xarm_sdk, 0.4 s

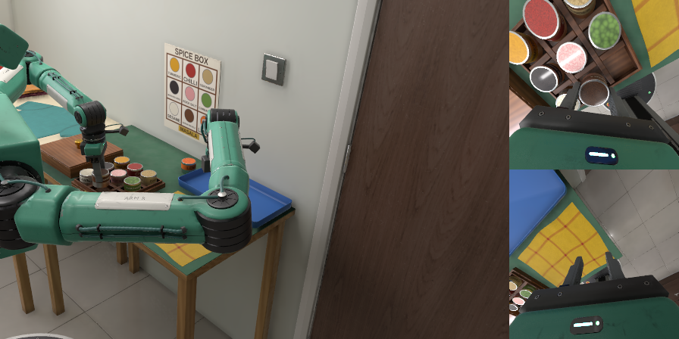R 567 -200 178, -1 0 -100, -27 -96 1, 44. L 393 222 75, 7 -5 -100, -49 -87 1, 53. Camera -32 -1078 814, 56 69 -46, 80 -59 10
right.set_servo_cartesian([566.7, -200.1, 177.9, 179.7, 0.2, -15.8])
right.set_gripper_position(337)
left.set_servo_cartesian([392.5, 222.3, 74.9, 179.7, -4.9, -29.0])
left.set_gripper_position(407)

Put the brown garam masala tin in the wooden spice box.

left.set_servo_cartesian([393.1, 221.3, 56.7, 179.6, -4.9, -29.0])
left.set_gripper_position(333)
